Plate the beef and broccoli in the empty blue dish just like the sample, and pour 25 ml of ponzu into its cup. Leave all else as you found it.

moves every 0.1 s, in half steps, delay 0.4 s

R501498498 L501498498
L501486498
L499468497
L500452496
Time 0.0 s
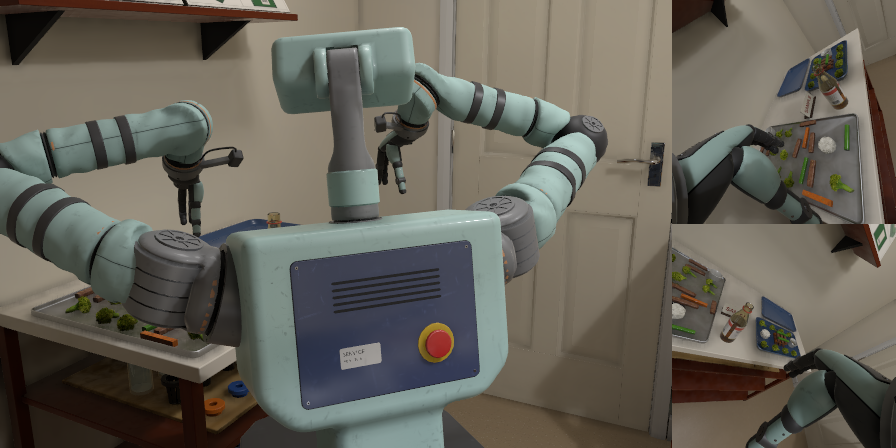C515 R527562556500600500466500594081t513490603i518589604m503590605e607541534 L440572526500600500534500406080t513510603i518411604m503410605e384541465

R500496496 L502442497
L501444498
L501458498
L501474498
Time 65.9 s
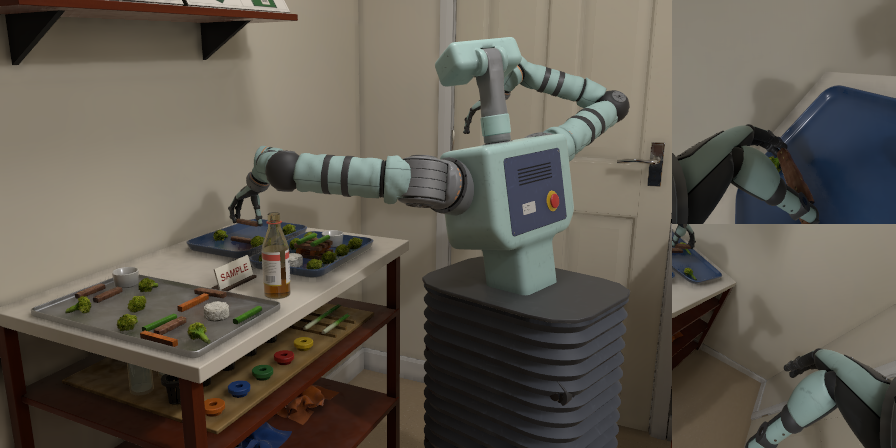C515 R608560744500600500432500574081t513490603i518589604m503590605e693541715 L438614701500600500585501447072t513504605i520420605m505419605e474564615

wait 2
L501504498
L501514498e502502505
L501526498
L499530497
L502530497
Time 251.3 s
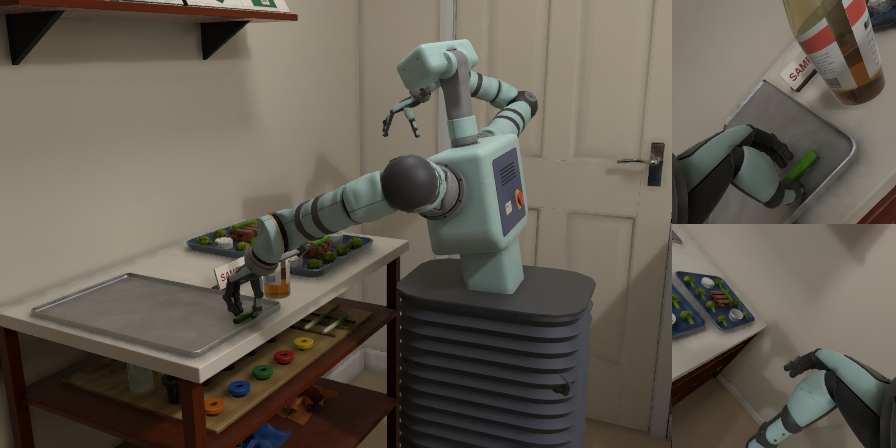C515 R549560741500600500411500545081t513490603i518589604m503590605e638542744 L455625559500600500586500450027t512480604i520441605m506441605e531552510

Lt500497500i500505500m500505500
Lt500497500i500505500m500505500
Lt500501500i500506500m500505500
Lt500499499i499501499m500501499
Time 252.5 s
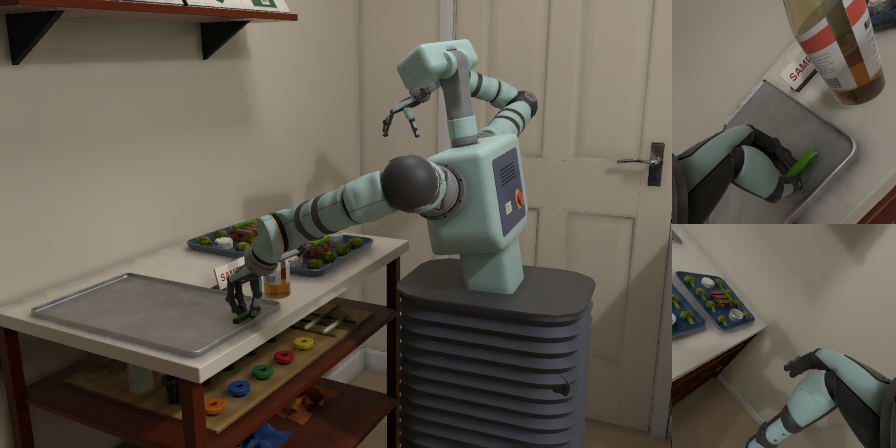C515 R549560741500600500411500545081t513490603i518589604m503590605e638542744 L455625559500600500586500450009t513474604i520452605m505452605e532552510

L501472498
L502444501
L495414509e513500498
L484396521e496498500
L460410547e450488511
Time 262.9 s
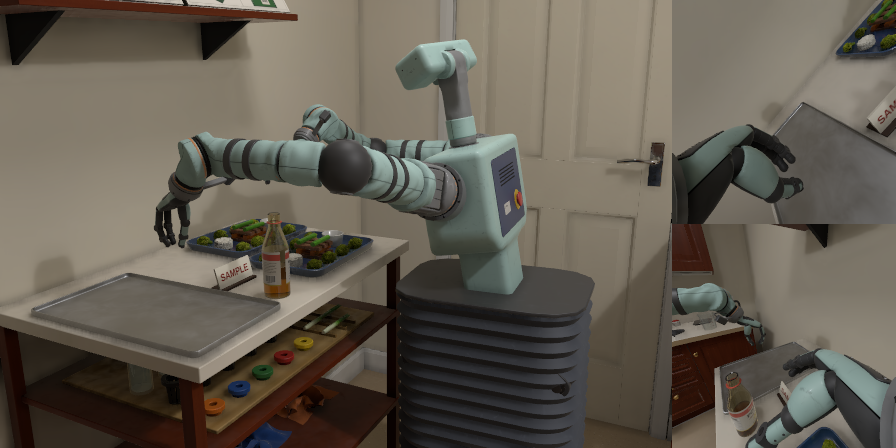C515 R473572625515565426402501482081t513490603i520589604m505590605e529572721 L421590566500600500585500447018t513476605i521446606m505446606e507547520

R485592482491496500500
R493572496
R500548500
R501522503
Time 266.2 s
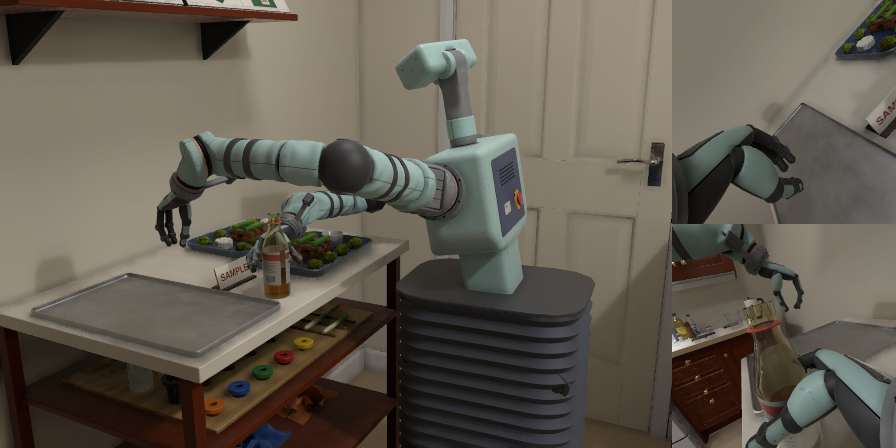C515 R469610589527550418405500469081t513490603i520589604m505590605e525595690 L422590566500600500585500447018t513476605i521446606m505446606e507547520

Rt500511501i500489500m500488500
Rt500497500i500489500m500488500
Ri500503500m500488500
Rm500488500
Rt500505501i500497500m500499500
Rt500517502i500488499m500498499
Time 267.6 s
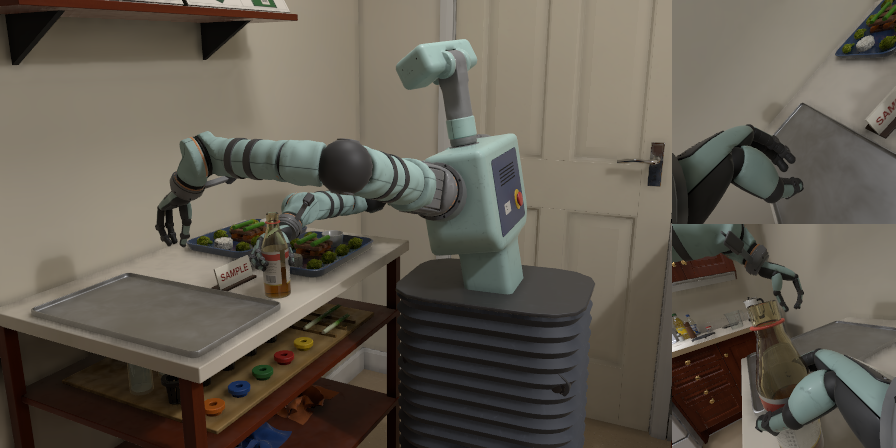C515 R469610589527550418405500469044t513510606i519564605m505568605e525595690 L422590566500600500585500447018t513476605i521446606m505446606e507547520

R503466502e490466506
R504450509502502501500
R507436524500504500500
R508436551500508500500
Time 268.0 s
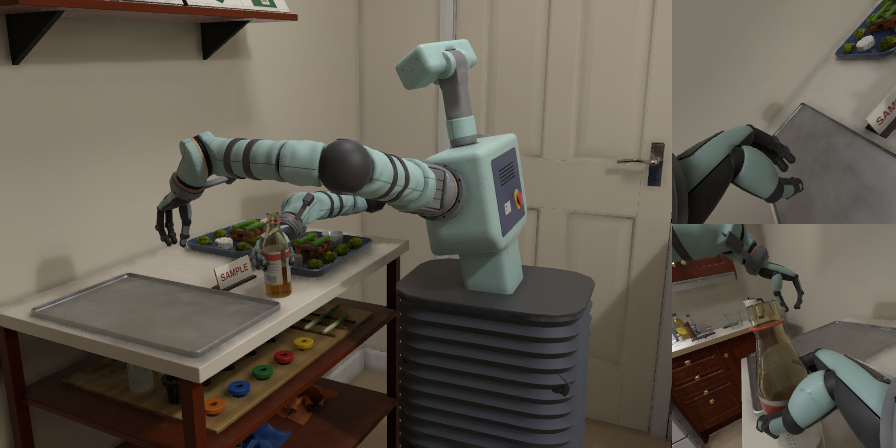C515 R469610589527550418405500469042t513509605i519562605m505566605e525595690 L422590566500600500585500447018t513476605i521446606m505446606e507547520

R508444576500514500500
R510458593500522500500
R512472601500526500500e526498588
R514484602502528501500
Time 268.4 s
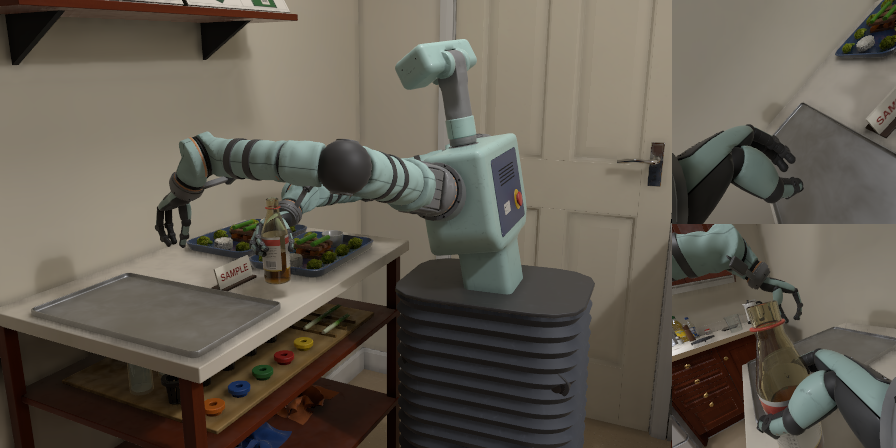C515 R469600591526550417404500471042t512509605i520562605m505566605e523587695 L422590566500600500585500447018t513476605i521446606m505446606e507547520

R514490602506530501500
R512492601513532501500
R510494602520532497500
R510494602527532497500
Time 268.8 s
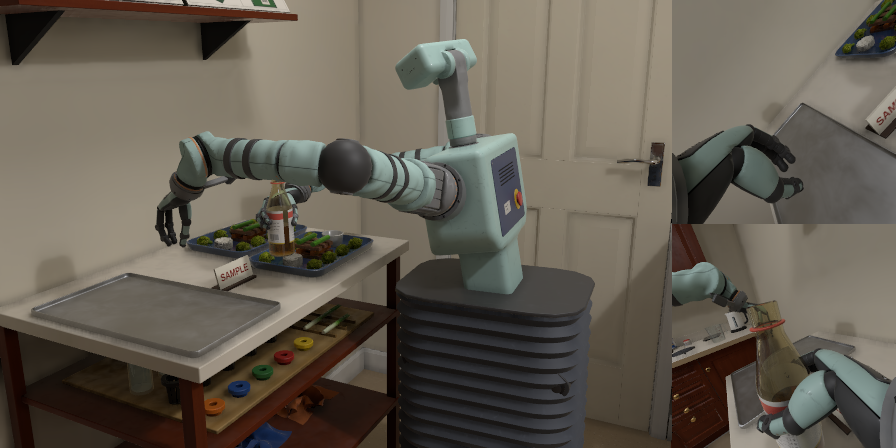C515 R470592611512550414401500486042t512509605i520562605m505566605e527583713 L422590567500600500585500447018t513476605i521446606m505446606e507547520

R511494600532532495500
R511494600534532492500
R510494602534532489500
R508492601532532488500
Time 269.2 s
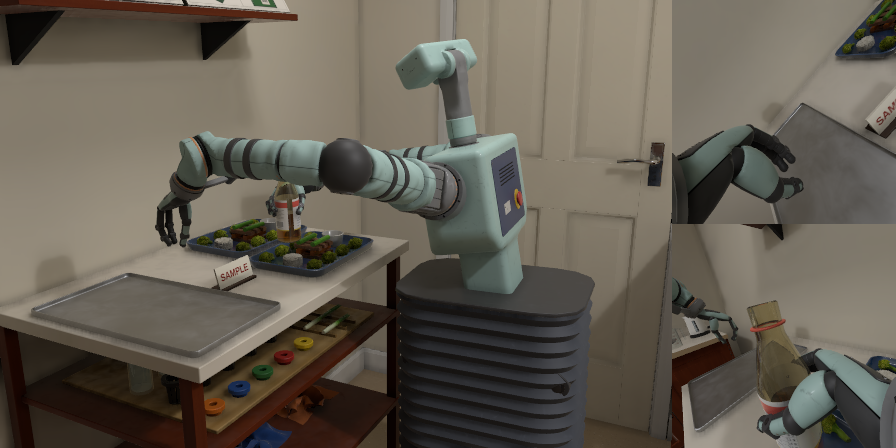C515 R471591633491558419401500511042t512509605i520562605m505566605e535580730 L422590566500600500585500447018t513476605i521446606m505446606e507547520

R509492599533530486500
R508492601532532484500
R508494601531532481500
R505494601530532480500e517456503
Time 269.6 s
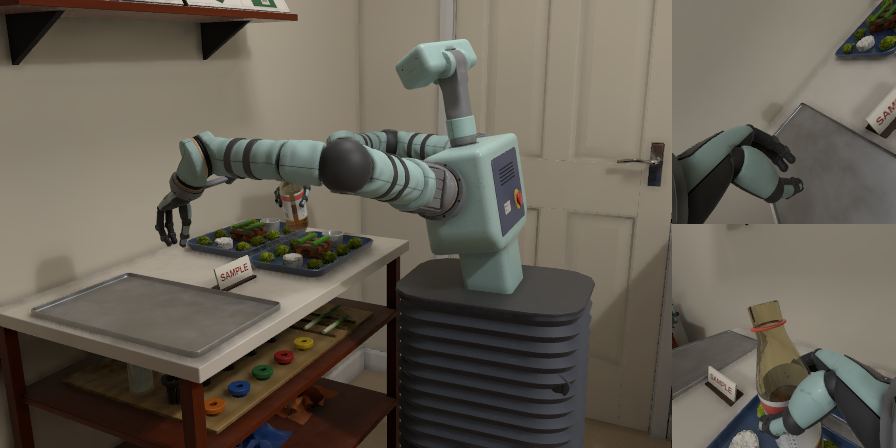C515 R473591656477576439406500535042t512509605i520562605m505566605e542565739 L422590566500600500585500447018t513476605i521446606m505446606e507547520

R505494601528532479500
R505494601527532476500
R506494600525534475500
R505496601524534474500
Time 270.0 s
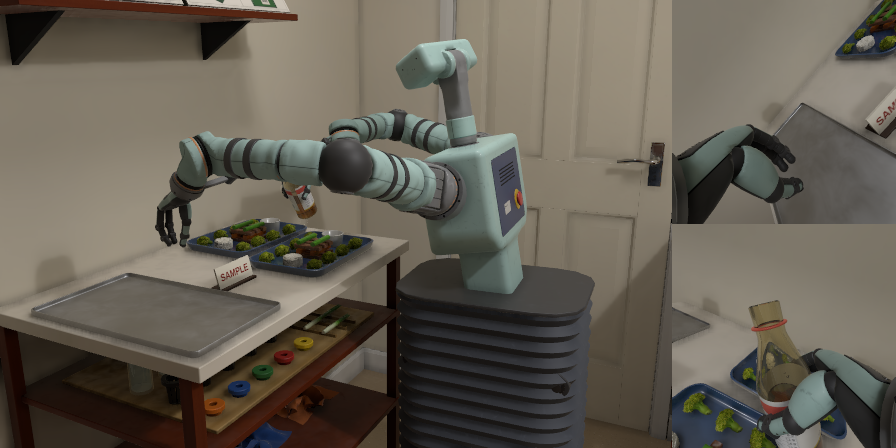C515 R474591679475590463417500556042t513509605i520562605m505566605e548552743 L422590566500600500585500447018t513476605i521446606m505446606e507547520

R505502601523532471500
R504516596521532471500
R502532591518530471500
R502552574516526475500
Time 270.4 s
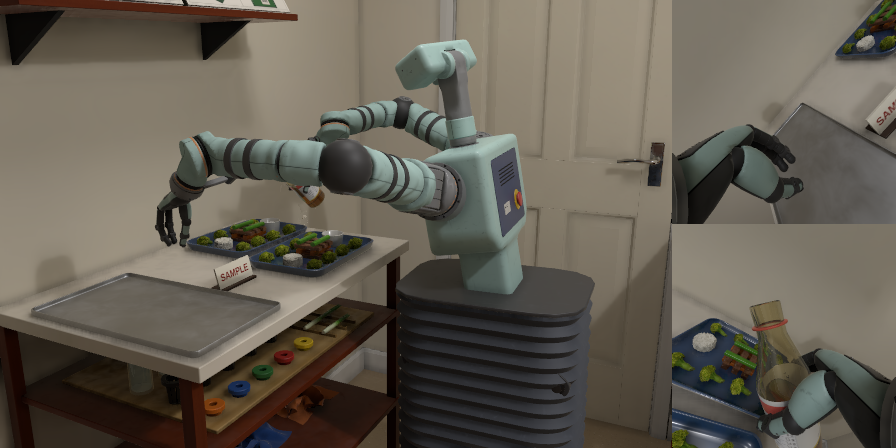C515 R475591702485598486434500575042t513509605i520562605m506566605e551543742 L422590567500600500585500447018t513476605i521446606m505446606e507547520

R503568557513520477500
R503568536510514483500
R504560518506508490500
R504546509e481536496
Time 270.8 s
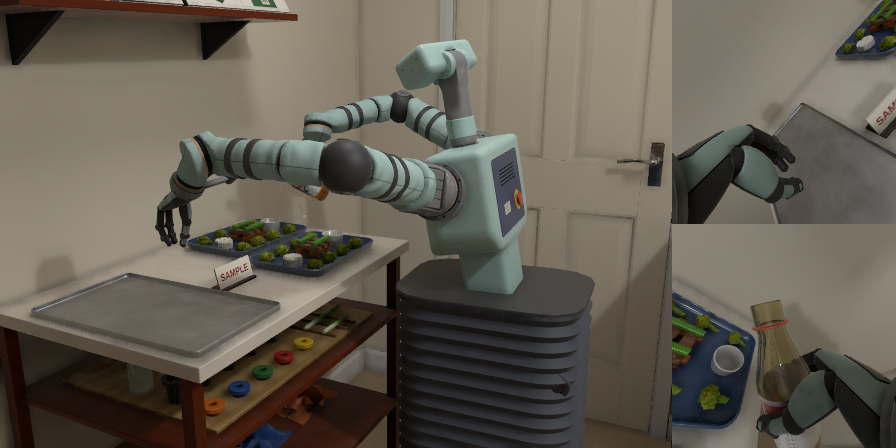C515 R476595723505600502453501588042t513509605i520562605m506566605e550540739 L422590566500600500585500447018t513476605i521446606m505446606e507547520

R504530505e488530500
R503512502500500500500e492516498
Re497506498
hold
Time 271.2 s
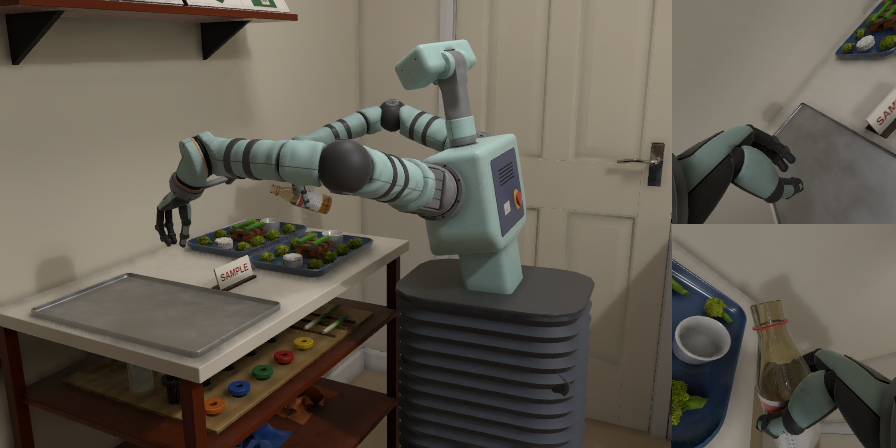C515 R476610732519598507464500593042t513509605i520562605m506566605e544546736 L422590567500600500585500447018t513476605i521446606m505446606e507547520

R503496499
hold
hold
hold
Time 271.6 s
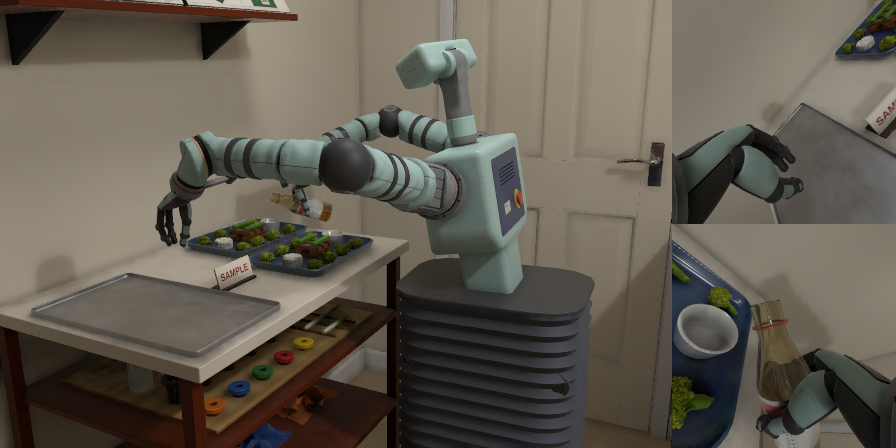C515 R476615733519598507464500593042t513509605i520562605m506566605e543550737 L422590566500600500585500447018t513476605i521446606m505446606e507547520

Rt499515499i499493499
hold
hold
R504496500502500497500
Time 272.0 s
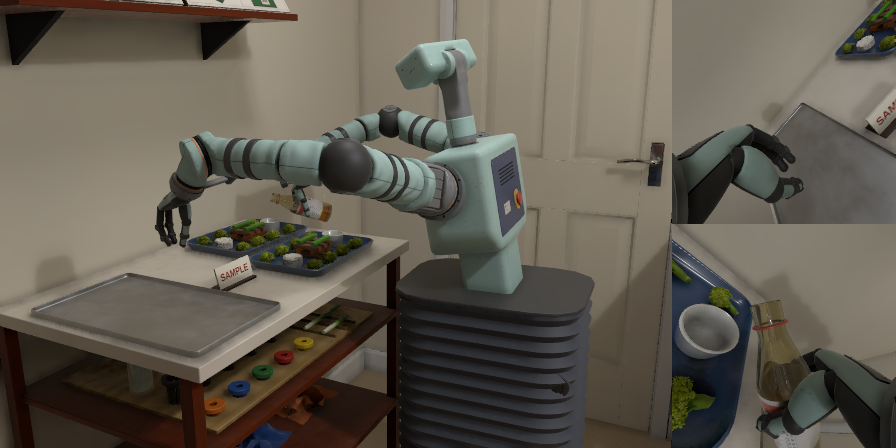C515 R476615732519598507464500593042t513509605i520562605m506566605e543550737 L422590566500600500585500447018t513476605i521446606m505446606e507547520

R503500502502500492500
R502504501505500487500
R502506501507500483500
R504506500506500485500
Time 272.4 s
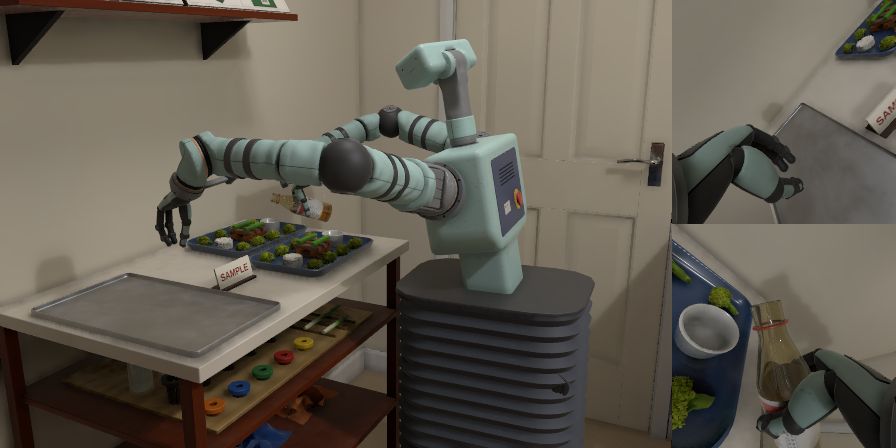C515 R476615732519598507464500593042t513509605i520562605m506566605e543550737 L422590566500600500585500447018t513476605i521446606m505446606e507547520

R504502500505500487500
R503500502505500487500
R502498501506500490500
R503496499504500493500
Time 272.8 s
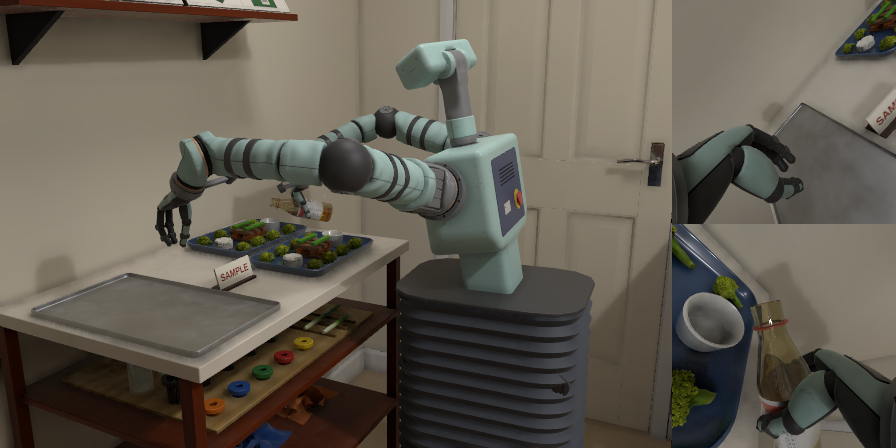C515 R476617733528595511464500593042t513509605i520562605m506566605e539550733 L422590566500600500585500447018t513476605i521446606m505446606e507547520

R504496500501500494500
R504496500501500494500
R503496499503500495500
R502494501502500497500
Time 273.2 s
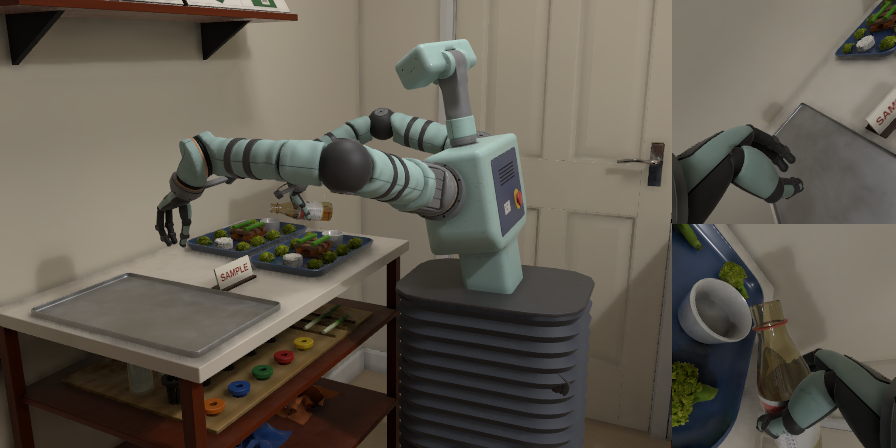C515 R477618733537592515464500593042t513509605i520562605m506566605e536551729 L422590566500600500585500447018t513476605i521446606m505446606e507547520

R503494502502500497500t498515499
R504494500
R503494499501500498500
hold
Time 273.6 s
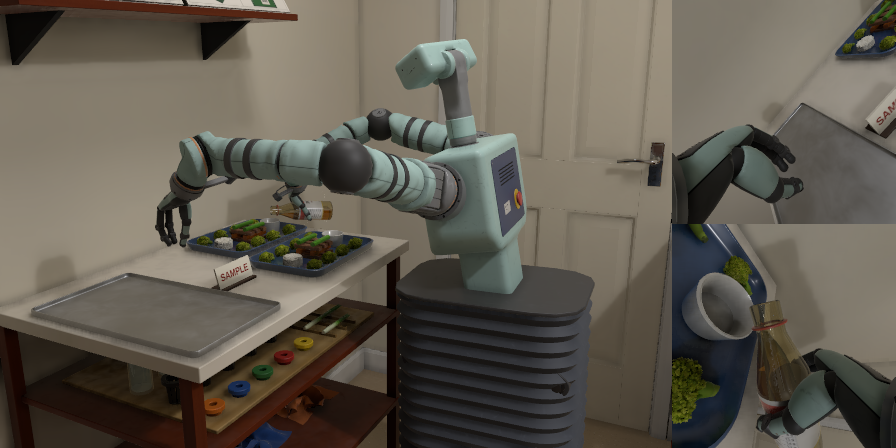C515 R477618733542590516464500593042t513509605i520562605m506566605e534551727 L422590566500600500585500447018t513476605i521446606m505446606e507547520

R502494501501500498500
hold
R504494500
hold
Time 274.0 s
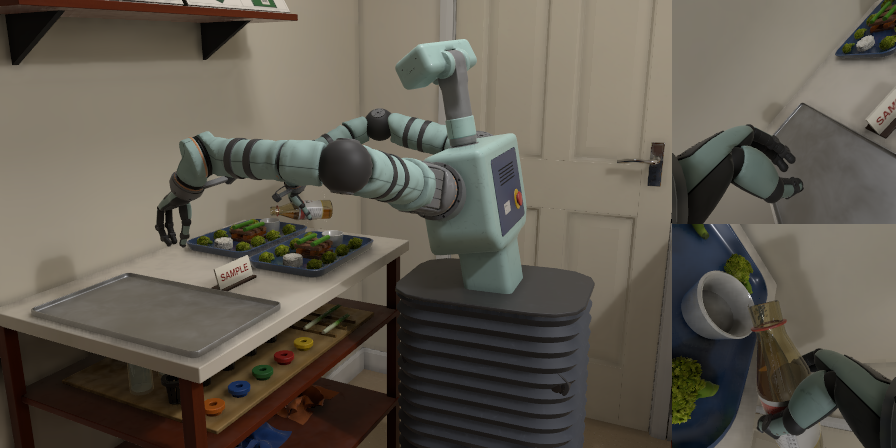C515 R477618733543588517464500593042t512509605i520562605m506566605e534551726 L422590566500600500585500447018t513476605i521446606m505446606e507547520

hold
hold
hold
R502494501501500498500
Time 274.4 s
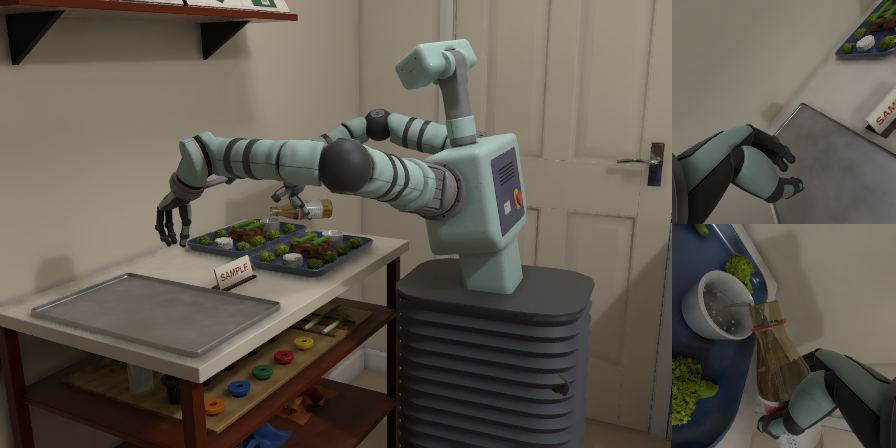C515 R477618733544588517464500593042t512509605i520562605m506566605e534551725 L422590566500600500585500447018t513476605i521446606m505446606e507547520

hold
hold
hold
hold
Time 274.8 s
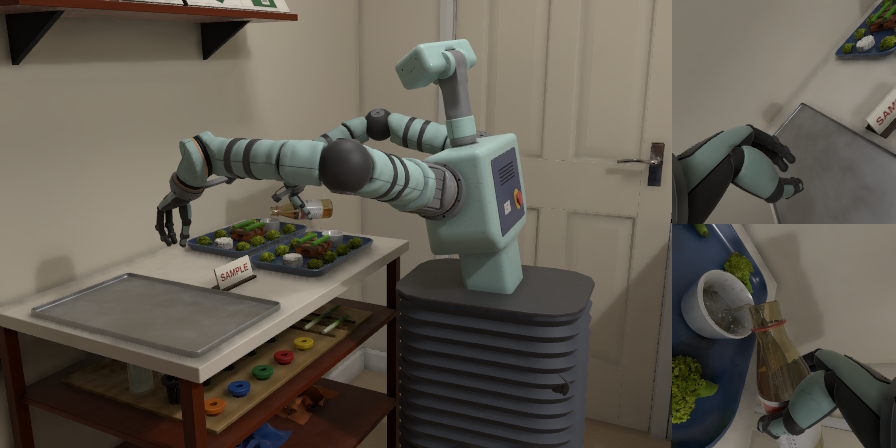C515 R477618733544588517464500593042t512509605i520562605m506566605e534551725 L422590566500600500585500447018t513476605i521446606m505446606e507547520

hold
R503494499501500498500
hold
hold
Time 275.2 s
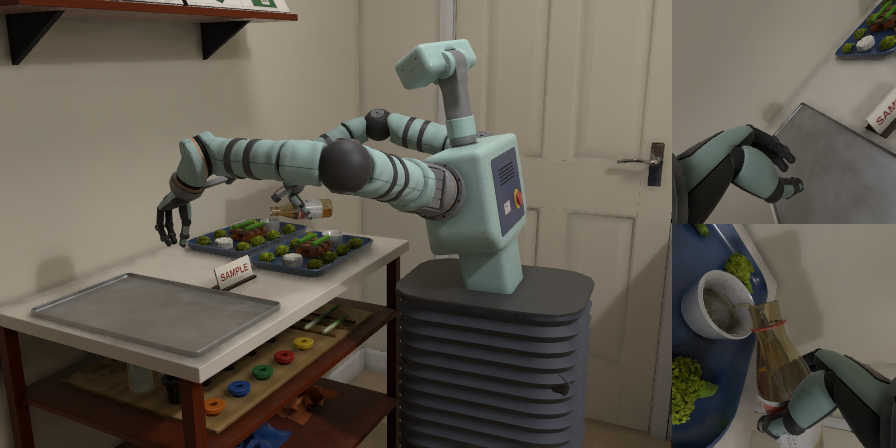C515 R477618733545588518464500593042t512509605i520562605m506566605e533551725 L422590566500600500585500447018t513476605i521446606m505446606e507547520

hold
hold
hold
hold
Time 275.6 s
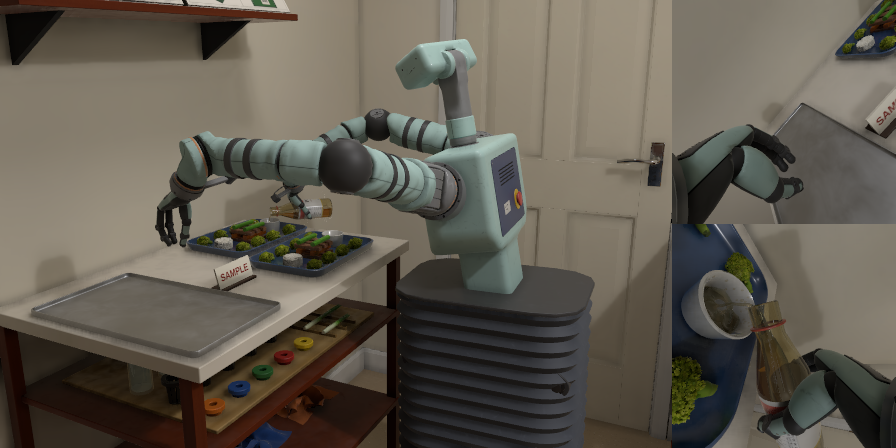C515 R477617733546587518464499593042t512509605i520562605m506566605e533551724 L422590566500600500585500447018t513476605i521446606m505446606e507547520

hold
hold
Rt500515499i500493499
hold
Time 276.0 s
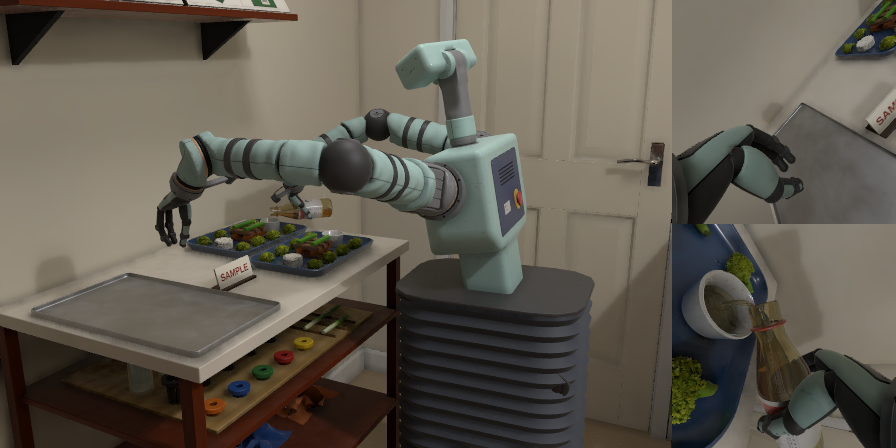C515 R477617733546587518464499593042t512509605i520562605m506566605e533551724 L422590566500600500585500447018t513476605i521446606m505446606e507547520

hold
hold
hold
hold
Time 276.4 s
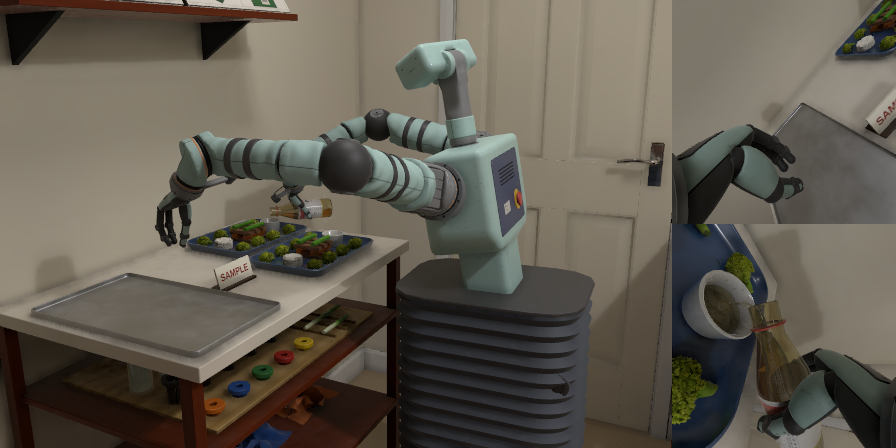C515 R477617733546587518464499593042t512509605i520562605m506566605e533551724 L422590566500600500585500447018t513476605i521446606m505446606e507547520

hold
hold
hold
hold
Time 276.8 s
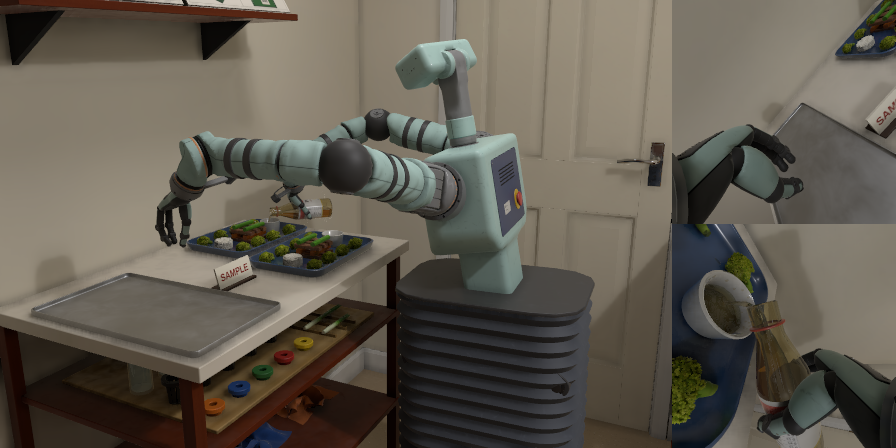C515 R477617733546587518464499593042t512509605i520562605m506566605e533551724 L422590566500600500585500447018t513476605i521446606m505446606e507547520

hold
R504498500496500507500
R504498500493500517500
R503496502492500518500
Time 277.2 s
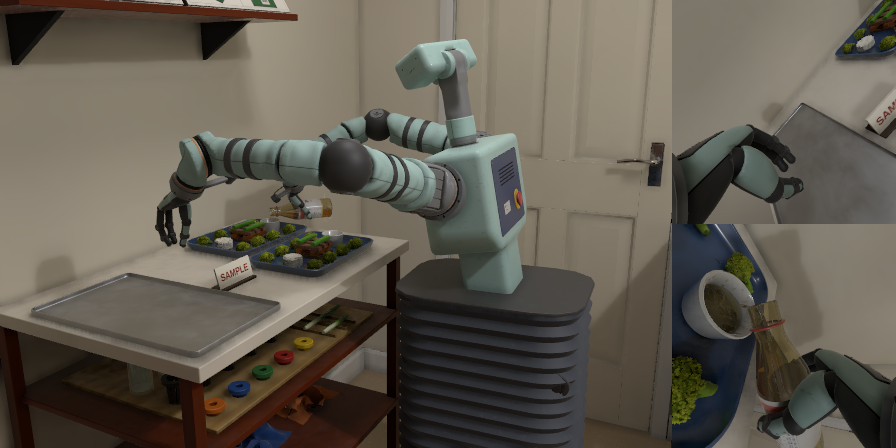C515 R477617733546587518464499593042t512509605i520562605m506566605e533551724 L422590566500600500585500447018t513476605i521446606m505446606e507547520

R503492502492500518500t501515499
R503488499494500515500
R503488499496500511500
R502490501
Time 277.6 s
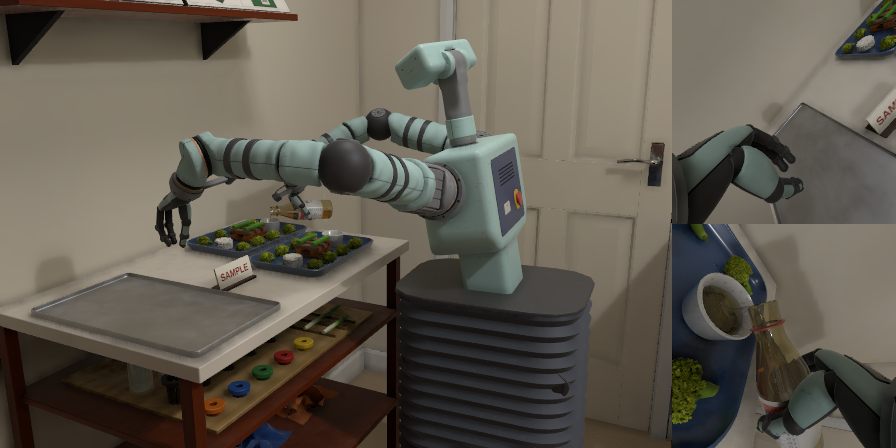C515 R477618733541590516464500593042t512509605i520562605m506566605e535551727 L422590566500600500585500447018t513476605i521446606m505446606e507547520

hold
hold
hold
hold
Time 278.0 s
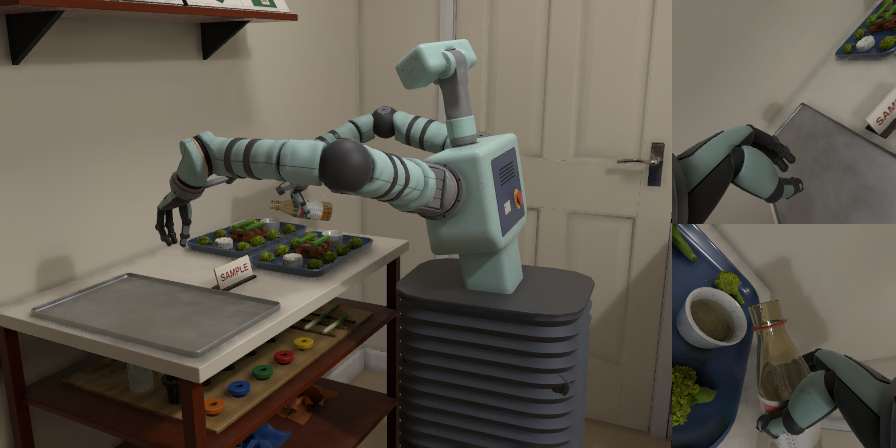C515 R477617733530595512464500593042t513509605i520562605m506566605e539550732 L422590566500600500585500447018t513476605i521446606m505446606e507547520

hold
hold
hold
hold
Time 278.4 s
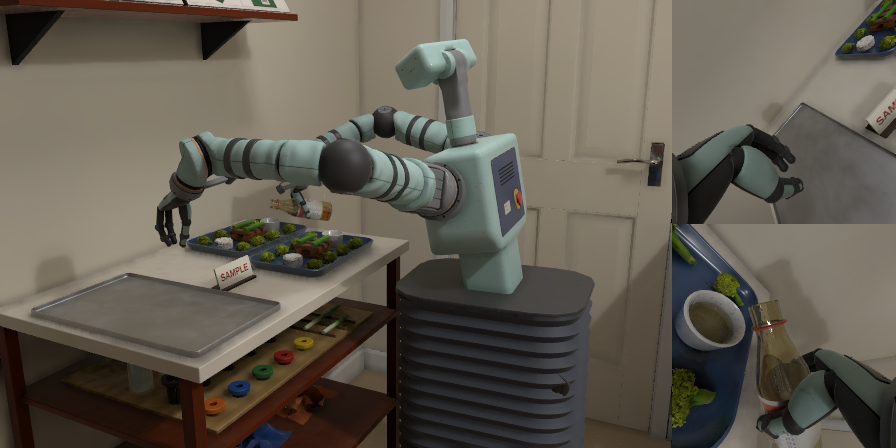C515 R476617733529595511464500593042t513509605i520562605m506566605e539550732 L422590566500600500585500447018t513476605i521446606m505446606e507547520

hold
hold
R503498499
hold
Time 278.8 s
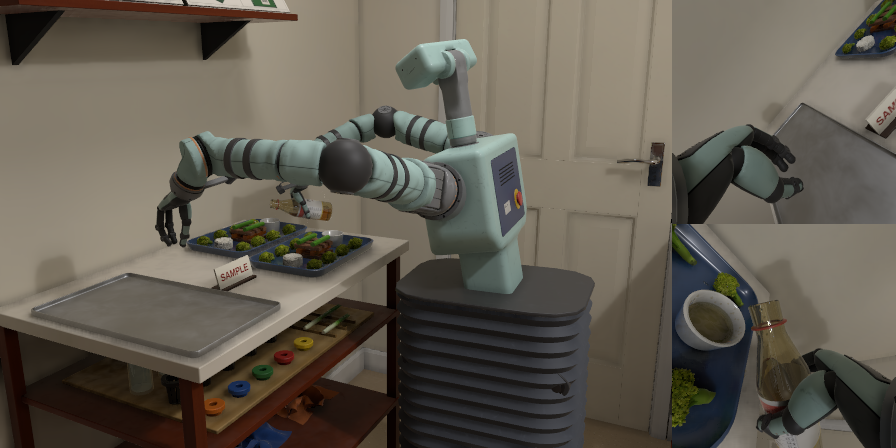C515 R476617733529595511464500593042t513509605i520562605m506566605e539550732 L422590566500600500585500447018t513476605i521446606m505446606e507547520

hold
hold
hold
hold
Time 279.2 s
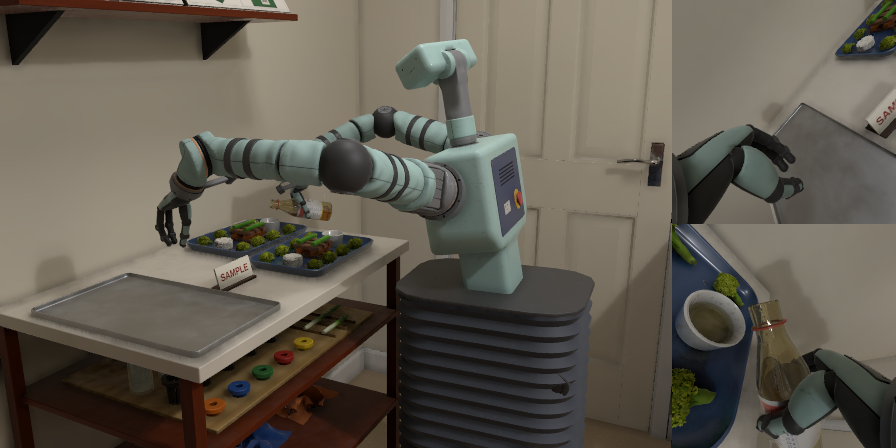C515 R476617733529595511464500593042t513509605i520562605m506566605e539550732 L422590566500600500585500447018t513476605i521446606m505446606e507547520

R503488499497500510500
R503478499494500515500
R504456497494500510500
R502432492495496509500
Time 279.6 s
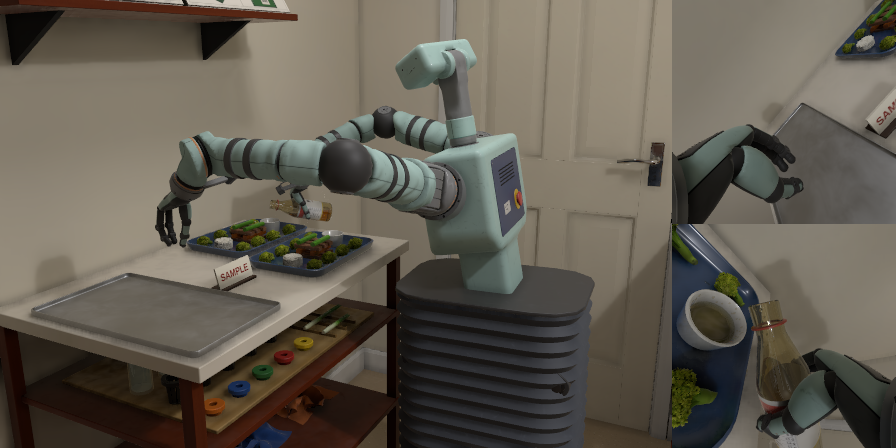C515 R476617733529595511464500593042t513509605i520562605m506566605e539550732 L422590566500600500585500447018t513476605i521446606m505446606e507547520

R504418477496490511500e523464508
R505414462493486517500e524470511
R504424443488480521500e526478515
R503440424485474526500e522488514
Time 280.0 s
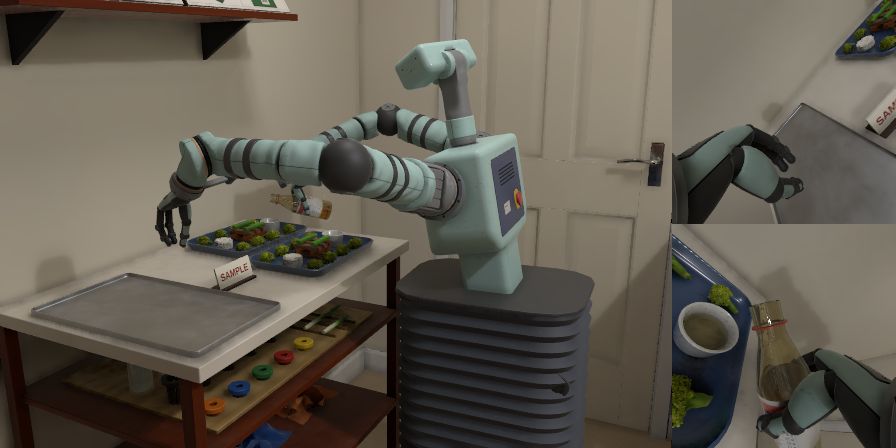C515 R476612732522597508464500593042t513509605i520562605m506566605e542548735 L422590567500600500585500447018t513476605i521446606m505446606e507547520

R503462412483470527500e513504514
R502480407481470526500e505514512
R501492404479470525500
R502498402477468524500
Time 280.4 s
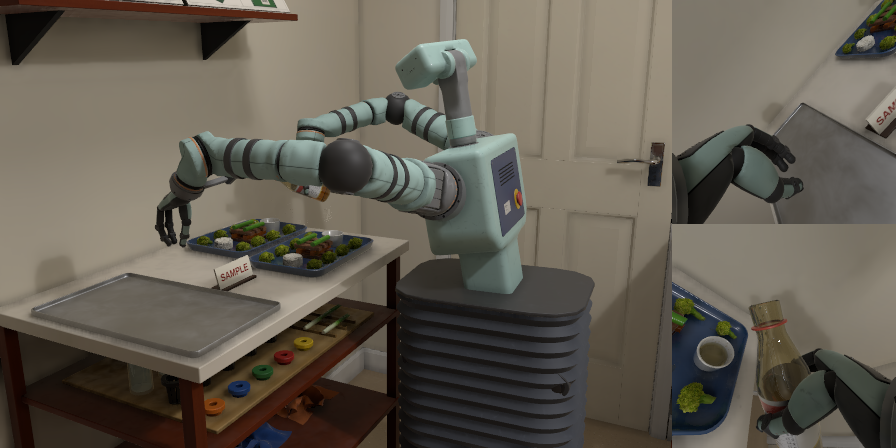C515 R476596723508600504454500589042t513509605i520562605m506566605e548540738 L422590566500600500585500447018t513476605i521446606m505446606e507547520

R501498404476468523500
R501498404475468520500
R499500403473468519500
R499500403471468518500
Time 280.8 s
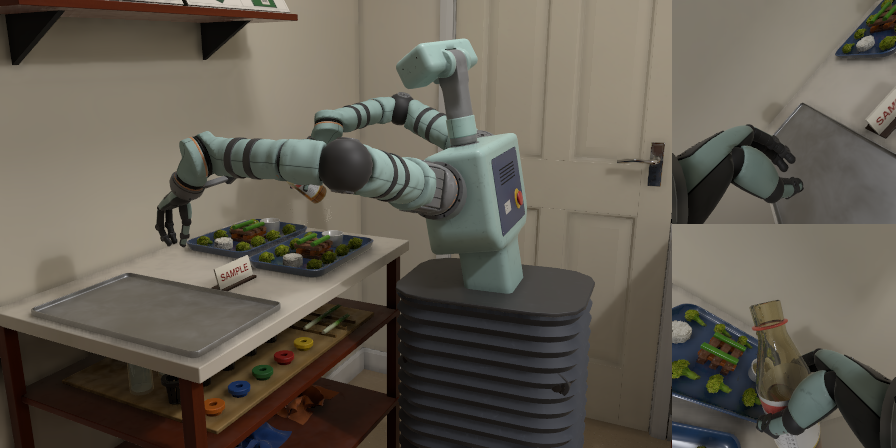C515 R475591702488599491435499576042t513509605i520562605m506566605e550542741 L422590566500600500585500447018t513476605i521446606m505446606e507546520

R499500403471468516500
R499500403469468515500
R497500402467468514500
R496500404468468512500
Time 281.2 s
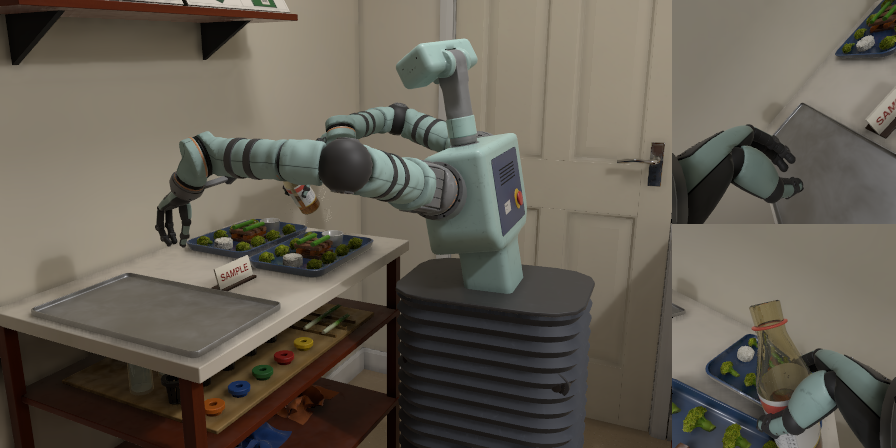C515 R474591680477592469418499558042t513509605i520562605m506566605e547550741 L422590566500600500585500447018t513476605i521446606m505446606e507546520

R496502404467470509500
R496502404468470508500
R496502404469468506500
R496500401470468504500e470570447
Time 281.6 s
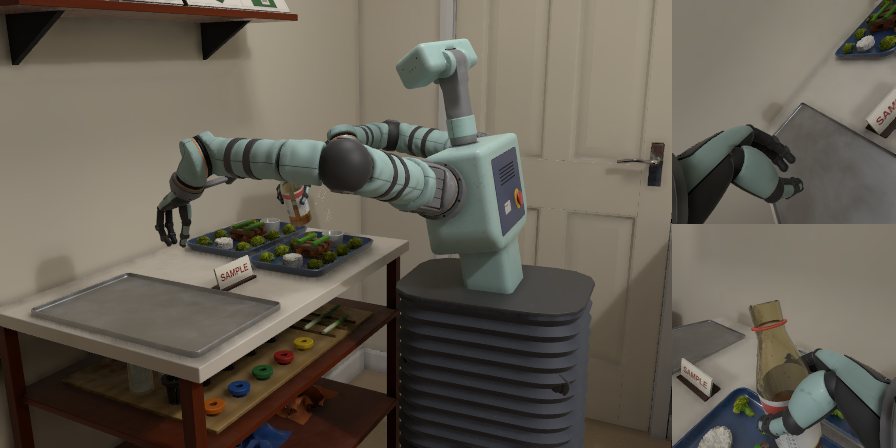C515 R472591658478580444407500537042t513509605i520562605m506566605e542562738 L422590566500600500585500447018t513476605i521446606m505446606e507546520

R496500401476468502500e467552436
R494500400484468500500
R495504399491470500500
R497508400497470501500
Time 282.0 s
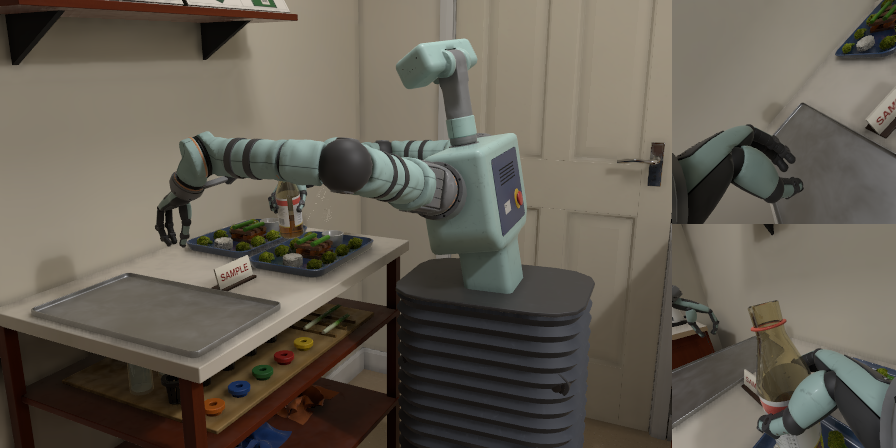C515 R471591636490563423401500513042t512509605i520562605m505566605e535576730 L422590566500600500585500447018t513476605i521446606m505446606e507546520

R497516402499474502500
R496526408500478500500
R498538426500484500500
R500548443499490502500
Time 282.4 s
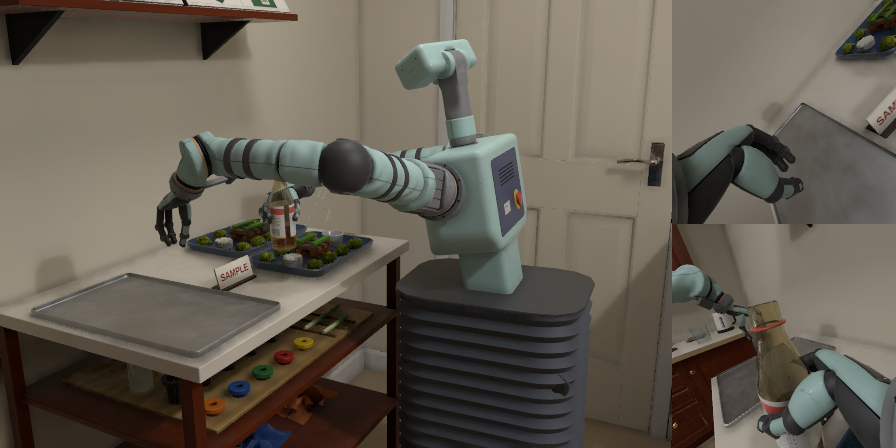C515 R470591613509553416401500489042t512509605i520562605m505566605e527582715 L422590566500600500585500447018t513476605i521446606m505446606e507547520

R501550466500494500500
R503546486
R505536496e504516489
R504524500e501506494
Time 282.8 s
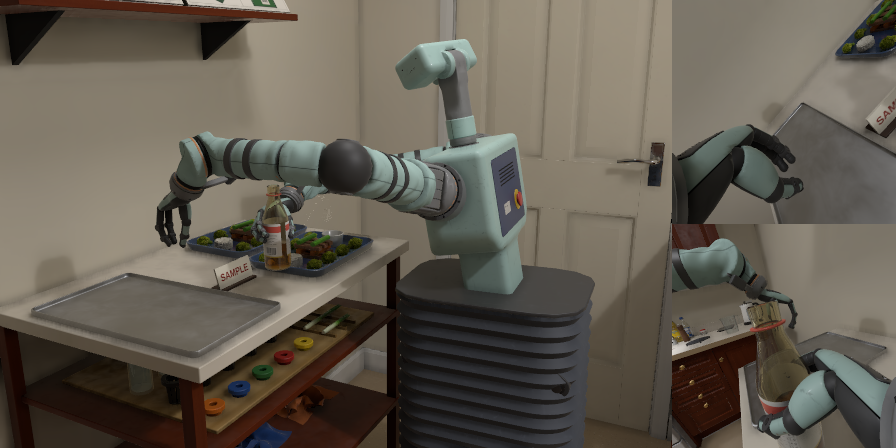C515 R469597593524553419404500472042t512509605i520562605m505566605e523583697 L422590566500600500585500447018t513476605i521446606m505446606e507547520

R503510502e500502496
Re499500497
hold
hold
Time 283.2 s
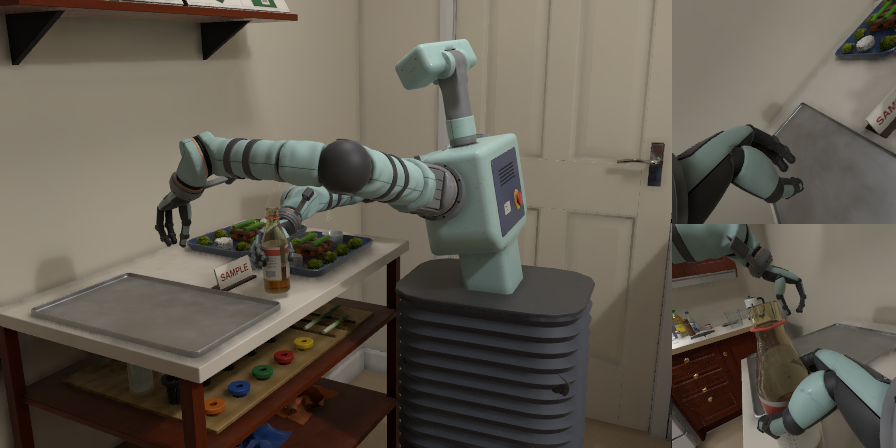C515 R468608588527552419405500469042t512509605i520562605m505566605e523589691 L422590566500600500585500447018t513476605i521446606m505446606e507547520

hold
hold
hold
hold
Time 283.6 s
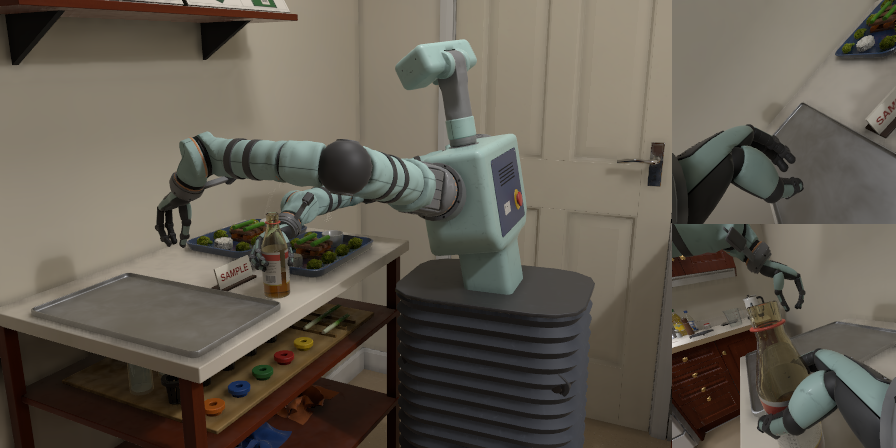C515 R468610589526553419405500469042t512509605i520562605m505566605e523589691 L422590566500600500585500447018t513476605i521446606m505446606e507547520

R506494501
hold
Rt503515499
hold
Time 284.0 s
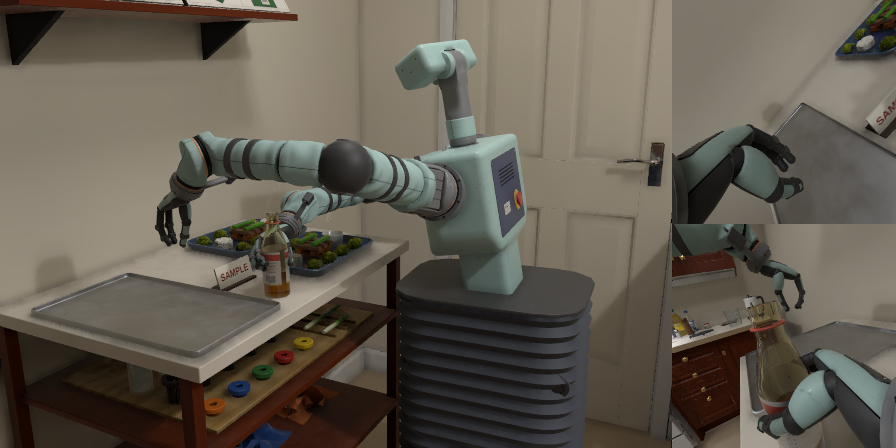C515 R468610589526553419405500469042t512509605i520562605m505566605e523589691 L422590566500600500585500447018t513476605i521446606m505446606e507547520

R503496502t501507500i499496500m500494499
Rt499500500i500499500m500500501
Rt499499500i500501500m500501500
Rt500499500i500501500m500501500
